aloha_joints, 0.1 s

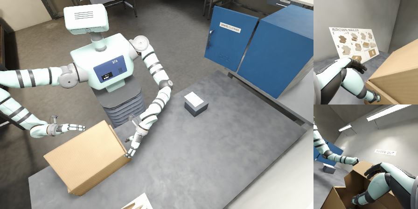R joints 8 122 -56 129 31 68 21, 293 -303 210, 23 72 -66, 61 42 67, 59, tips 13 3 105, 18 76 105, 3 75 105. L joints 59 14 -44 78 80 -57 58, 501 -149 149, -34 -65 -68, -89 46 0, 66, tips 13 0 105, 18 -79 105, 3 -79 105. Torso joints 294. Base. Camera 884 -138 925, -54 28 -79, 54 84 -7
[1.027, 0.247, -0.773, 1.368, 1.403, -1.003, 1.012, 0.82, 0.013, 0.000, 0.105, 0.018, -0.079, 0.105, 0.003, -0.079, 0.105, 0.132, 2.131, -0.974, 2.244, 0.541, 1.182, 0.371, 0.74, 0.013, 0.003, 0.105, 0.018, 0.076, 0.105, 0.003, 0.075, 0.105, 0.294, 0.000, 0.000, 0.000]

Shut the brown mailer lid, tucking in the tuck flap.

[1.078, 0.232, -0.773, 1.339, 1.418, -1.031, 1.029, 0.73, 0.013, -0.003, 0.104, 0.018, -0.074, 0.105, 0.003, -0.074, 0.105, 0.132, 2.130, -0.972, 2.244, 0.543, 1.178, 0.374, 0.74, 0.013, 0.003, 0.105, 0.018, 0.076, 0.105, 0.002, 0.076, 0.105, 0.294, 0.000, 0.000, 0.000]
